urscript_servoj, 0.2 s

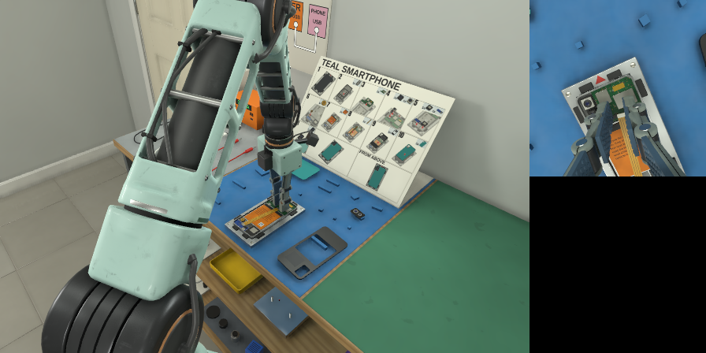R joints 7 45 8 95 -12 38 -131, 576 -24 38, 6 -4 -100, -65 -76 -1, 16. Torso joints 405. Base. Camera -120 -171 647, 77 21 -60, 26 -96 0
servoj([0.1262, 0.7810, 0.1388, 1.6568, -0.2181, 0.6618, -2.2889])
rq_move(225)
set_torso([0.405])
set_base([0.000, 0.000, 0.0000])

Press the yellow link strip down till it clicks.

servoj([0.1259, 0.7800, 0.1380, 1.6591, -0.2188, 0.6594, -2.2881])
set_base([0.000, 0.000, -0.0002])
